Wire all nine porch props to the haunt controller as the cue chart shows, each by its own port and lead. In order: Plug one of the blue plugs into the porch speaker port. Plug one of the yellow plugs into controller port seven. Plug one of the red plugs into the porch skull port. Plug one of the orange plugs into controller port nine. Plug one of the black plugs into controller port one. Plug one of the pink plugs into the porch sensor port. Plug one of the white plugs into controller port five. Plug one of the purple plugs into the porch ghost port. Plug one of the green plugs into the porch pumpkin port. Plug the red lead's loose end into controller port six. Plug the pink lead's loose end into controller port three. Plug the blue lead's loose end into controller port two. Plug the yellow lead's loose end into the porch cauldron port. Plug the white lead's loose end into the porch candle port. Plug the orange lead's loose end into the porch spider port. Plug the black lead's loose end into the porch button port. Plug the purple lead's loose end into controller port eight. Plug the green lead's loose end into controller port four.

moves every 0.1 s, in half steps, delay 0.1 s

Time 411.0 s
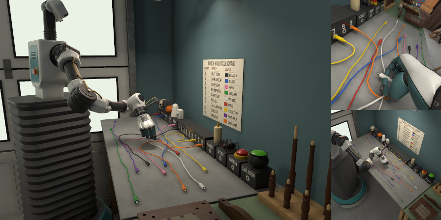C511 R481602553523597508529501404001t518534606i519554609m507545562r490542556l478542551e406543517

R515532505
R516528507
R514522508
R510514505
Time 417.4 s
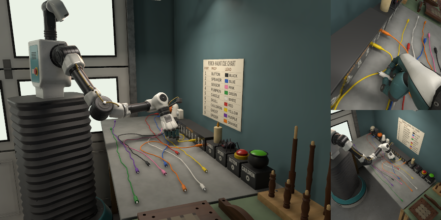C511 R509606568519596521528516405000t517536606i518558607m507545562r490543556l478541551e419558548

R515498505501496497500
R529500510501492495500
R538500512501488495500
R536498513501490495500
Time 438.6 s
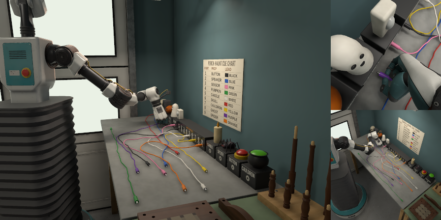C511 R494606653509584553538546420001t518535606i519556608m507545562r490543556l478542551e436550579

hold
hold
R500494500501508502500
R504494502500514504500
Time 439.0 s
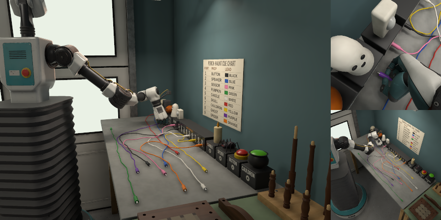C511 R494606653509584553538546420001t518535606i519556608m507545562r490543556l478542551e436550580

R507496503499512503500
R508498502498506501500
R510496501
R510494501
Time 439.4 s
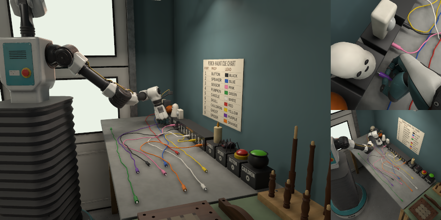C511 R496606654511585552532547417001t518535606i519556608m507545562r490543556l478542551e435550583

R505494501500500500500
Rt502507497i501494497
Rt502508496i501493496
R502496499t503509496i502492496
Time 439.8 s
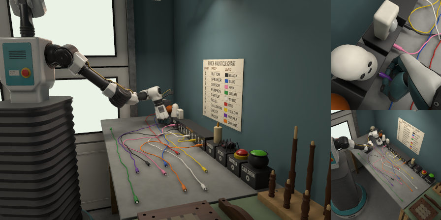C511 R497606654511585552531547417001t517535606i519556608m507545562r490543556l478542551e435549585

Rt503510495i502490495
Rt503516490i503484490m500500501r500500501
Rt505524484i505478483
R503494501500502500500t504524484i505477483
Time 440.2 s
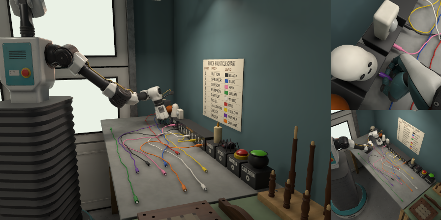C511 R497606654511585552531547417000t517536605i519556608m507545563r490543556l478542551e435549585

R504492502500506500500t504525483i505477482r500500499
R507492503500510500500t505525483
R509492504500510500500
R512492504502508499500
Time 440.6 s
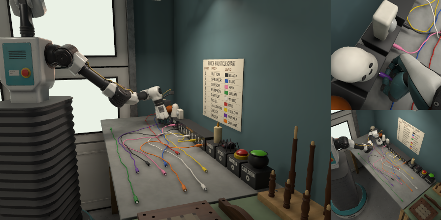C511 R497606654513585551528547416000t517536606i519556608m507545563r490543556l478542551e434549587

R514492503501508497500
R511490503501508497500
R510488501
R509488504
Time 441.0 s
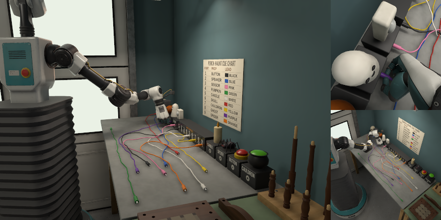C511 R499606655516585551523547415000t517537606i519556608m507545563r490543556l478542551e434549589

R509490504
R510492505
R511494503
R513494502
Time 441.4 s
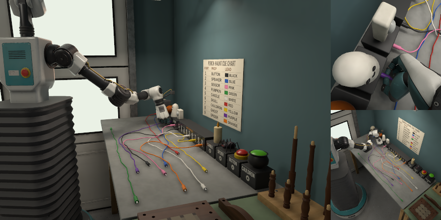C511 R499605655516585550523547415000t516537606i518556608m507545563r490543556l478542551e433549590

R513492499
R514490501t505524483i506476481m500500499
R514490503
hold
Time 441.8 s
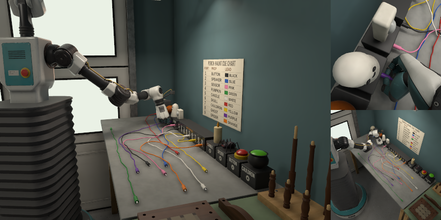C511 R499605655516585551523547415000t515537606i518556608m507545563r490543556l478542551e433549590

hold
R508492502500498500500t505518488i505481486
R504494500499496503500t502507496i502493496
R499496498499494503500t500499500i500501500
R496498498t500497500i500503500
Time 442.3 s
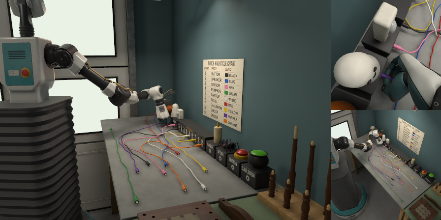C511 R499605655515585550523547415000t515536606i519556608m507545562r490543556l478542551e434549590

R495498496499496503500t500495500i499505500
R493496497t502493500i499508499m500499505r500500503l501498502
R488484496t503493501i499505500m500499506r500499504l501498505
R483472494t502498501m500500506r500498507l500499504
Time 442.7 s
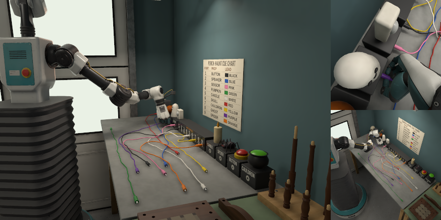C511 R499606654512585550524547415006t515532606i518561608m507545562r490543556l478541551e434549589

R476466491t501501501m499500506r500499504l500499503
R471470490t500502500m499500505r500501503l500500502
R455474487m500500504r500500502
R445476482m500500502r500500502l501500502
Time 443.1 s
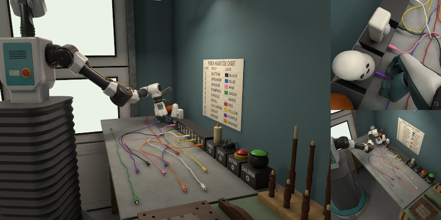C511 R495601653512585551525547415011t517529607i517565608m506544572r490541563l478539556e436548584

R446480483
R457484486r500499501l500500502
R475490494r500499501
Rr500499501l500500501
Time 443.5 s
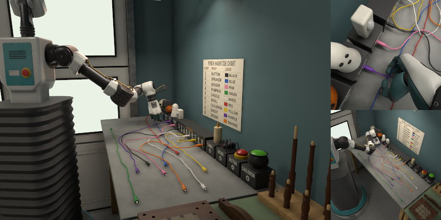C511 R485598650512585551525547415010t517529606i517565608m506544574r490541565l479539559e439546575

hold
hold
R482496501499488498500i500500499
R465496504501474497500
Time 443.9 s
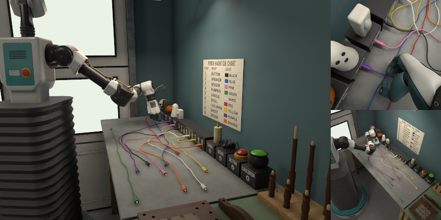C511 R484597650512586550524547415010t517529606i517565608m506544574r490540566l478539560e440546574

R452496505500464496500
R448496506498462497500
R444496508498460497500
R444498508498460497500
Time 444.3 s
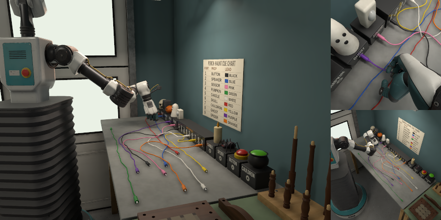C511 R476597651503586551542545422010t517529606i518565607m506544574r490540566l478539560e439547569

R445498510500458496500
R445498510500458496500
R445496510498460497500
R445496510498460497500
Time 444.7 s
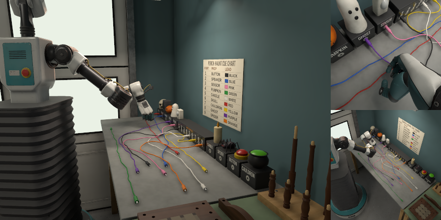C511 R466597653492586550563543436010t517529606i518565607m506544574r490540566l478539560e437549566

R445498510498460497500
R444498508500460496500
R451496508500466496500
R462496506499474498500
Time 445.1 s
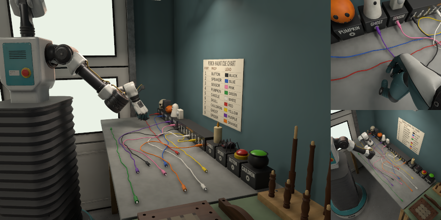C511 R456597654482587546578541452010t517529606i518565607m506544574r490540566l478539560e434553564

R477498504499486498500
R490498503500494500500
hold
hold
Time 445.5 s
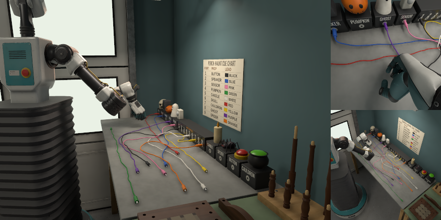C511 R450597655477588542585539464010t517529606i518565607m506544574r490540566l478539560e431556563

hold
B499504495
B496515483
B492528467
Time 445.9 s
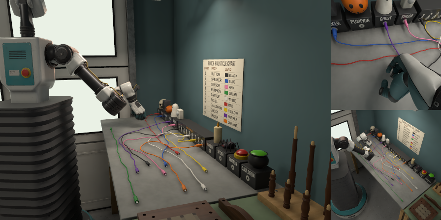C511 R450598655477587542584540464010t517529606i518565607m506544574r490540566l478539560e430555563

B490538455
B490539454
R496496498 B492531463
B495517480
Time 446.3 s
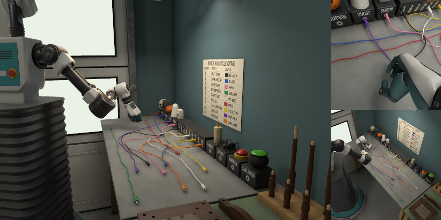C511 R444596638482587545580540455010t517529606i518565607m506544574r490540566l478539560e415556549

hold
hold
hold
hold
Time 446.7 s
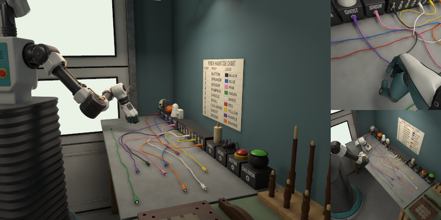C511 R442597633483587546578540452010t517529606i518565607m506544574r490540566l478539560e411555545

hold
hold
hold
hold
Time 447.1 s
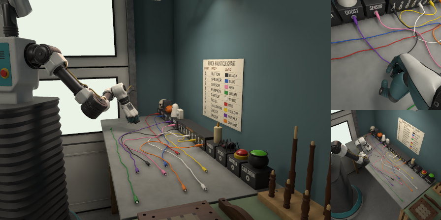C511 R443597633483587545578540452010t517529606i518565607m506544574r490540566l478539560e411555545

hold
hold
R484498500500490496500
R469500500499478491500
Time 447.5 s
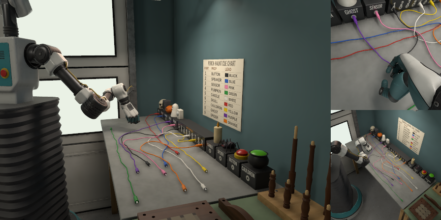C511 R443597633483587545578540452010t517529606i518565607m506544574r490540566l478539560e411555545

R459502497497470488500
R456502496496466486500
R454502497495466484500
R455502499497466483500
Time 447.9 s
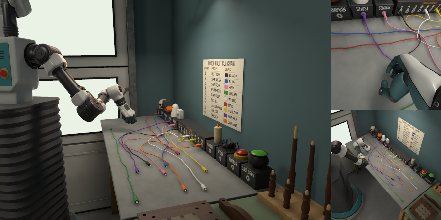C511 R437598632482589541588533466010t517529606i518565607m506544574r490540566l478539560e405559542

R455502499498466485500
R455504499498464485500
R455502499498464485500
R454504497496464486500
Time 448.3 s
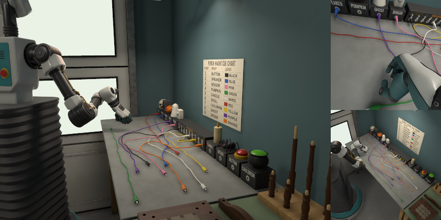C511 R429599632482592536596524485010t517529606i518565607m506544574r490540566l478539560e396565540

R454502497496466486500
R454504497498466485500
R455502499498466485500
R455502499498464485500
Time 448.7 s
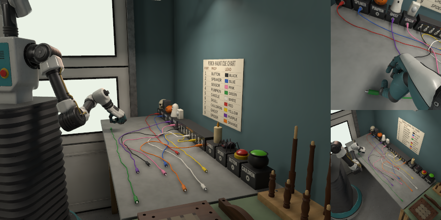C511 R420600630484594529599513510010t517529606i518565607m506544574r490540566l478539560e385569537

R455504499496464486500
R454504497496466486500
R460502499497472488500
R469502500498478489500
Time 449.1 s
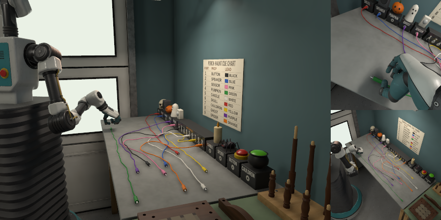C511 R411601630487596524594504533010t517529606i518565607m506544574r490540566l478539560e374572534

R481500500499486494500
hold
hold
hold
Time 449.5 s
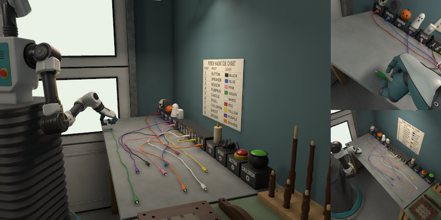C511 R407602629490597521590500543010t517529606i518565607m506544574r490540566l478539560e368573533

hold
hold
R498498504
R498500504
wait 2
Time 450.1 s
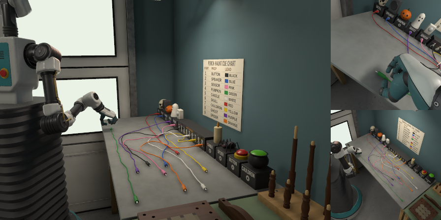C511 R407602630490597522590500543010t517529606i518565607m506544574r490540566l478539560e367573533

hold
R506508506
R513520513500498500500
R513526513
R508526509
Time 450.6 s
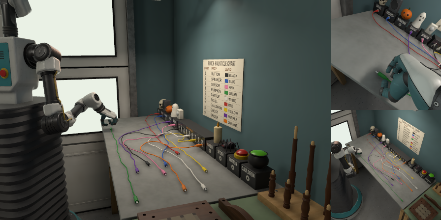C511 R408603630490597522590500543010t517529606i518565607m506544574r490540566l478539560e369573534

R502524503
R499522503
R498518501
R498514501
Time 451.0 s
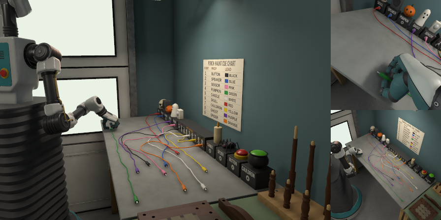C511 R410609632489597521590500544010t517529606i518565607m506544574r490540566l478539560e369573534

hold
hold
hold
Rt500504501i500496501
hold
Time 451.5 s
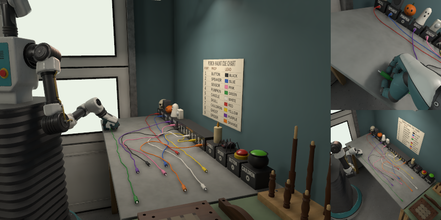C511 R410611632489597522590500544010t517530606i518565607m506544574r490540566l478539560e368573534

Ri500495500
Rt500502500i501495500
Rt500502500i501495500
Rt500498500i501495500
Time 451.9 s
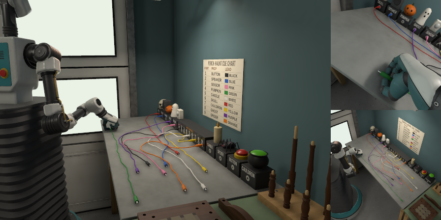C511 R410610632489597522590500544003t518533606i518560608m506544574r490540566l478539560e368573534

Rt500500499i500498499
Rt501505498i501495497m500500498r500501498l501500498
Rt501510495i501492495m500500497r500500497
Rt501510495m500500497r500500497l501500497
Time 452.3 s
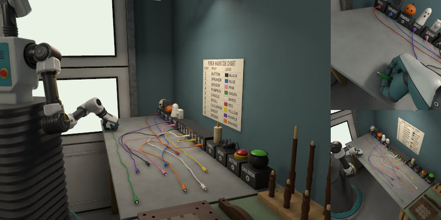C511 R410611632489597522590500544002t518533605i519557607m506544573r490540565l479539559e368573534

R499496498t501511496i502491496m500500497r500500497
R499488498m500500497r500500497l501500498
R498478501t501508497i501492497m500500497r500500497l500500498
R498470501t501504498i499495497m500500497r500500497l500500498
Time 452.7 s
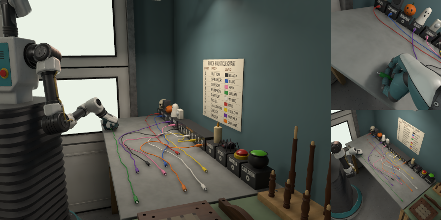C511 R410610632489597522590500544000t517536605i520556607m506544569r490540562l479539556e369573534

R498464501t501503499i499496498m500500497l500500498
R498456501m500500497r500501497l500501498
R498454501t501504498m500500497l500501498
R498460501m500501498
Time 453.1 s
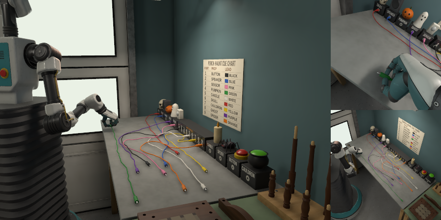C511 R410604631489597521590500544001t517535606i519557608m506544565r490540558l479540553e371573534

R498472501
Rm500501499r499501499l500501499
hold
hold
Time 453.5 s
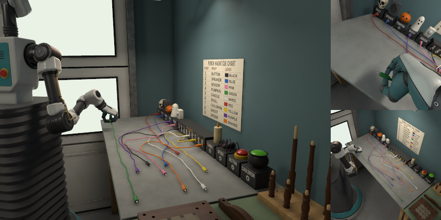C511 R410598632489597522590500544001t518535606i519557608m506545563r490541557l478541552e373573535

R507496512503510505500r500502499
R517496520503522510500
R525496530504532514500
R527498530505536516500
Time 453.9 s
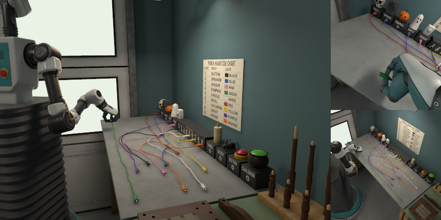C511 R411598633488596524592502538001t518535606i519557608m506545562r490543556l478541551e374573537

R527496530506538517500
R527496530506538517500
R526496531506538517500
R525496530506538517500
